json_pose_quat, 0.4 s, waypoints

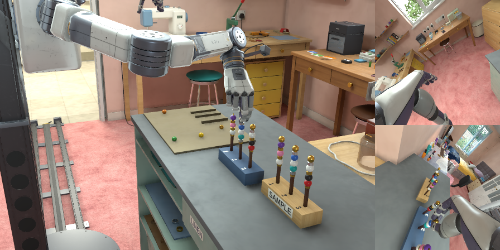R 522 -474 175, 1 0 -100, -20 -98 0, 6, tips 16 36 125, 24 53 125, 7 59 126, -10 42 56, -22 42 51. L 501 375 384, 0 0 -100, -96 -29 0, 96, tips 15 12 123, 21 -106 124, 4 -106 125, -13 -107 122, -28 -104 102. Base. Camera -22 -1452 591, 33 87 -37, 93 -36 0
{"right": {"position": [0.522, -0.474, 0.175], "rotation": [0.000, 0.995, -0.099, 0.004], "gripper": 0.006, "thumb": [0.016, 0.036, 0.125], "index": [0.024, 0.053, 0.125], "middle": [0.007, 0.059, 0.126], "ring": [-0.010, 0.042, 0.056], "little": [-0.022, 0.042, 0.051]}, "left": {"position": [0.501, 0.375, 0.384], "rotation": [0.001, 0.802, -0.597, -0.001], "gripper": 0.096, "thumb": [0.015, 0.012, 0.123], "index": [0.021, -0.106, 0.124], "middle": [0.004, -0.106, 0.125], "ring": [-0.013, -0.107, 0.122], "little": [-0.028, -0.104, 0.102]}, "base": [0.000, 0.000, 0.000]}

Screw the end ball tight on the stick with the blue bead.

{"right": {"position": [0.521, -0.473, 0.174], "rotation": [-0.002, 0.994, 0.113, 0.004], "gripper": 0.014, "thumb": [0.016, 0.030, 0.125], "index": [0.024, 0.058, 0.125], "middle": [0.007, 0.065, 0.126], "ring": [-0.011, 0.042, 0.057], "little": [-0.021, 0.041, 0.051]}, "left": {"position": [0.500, 0.375, 0.385]}}
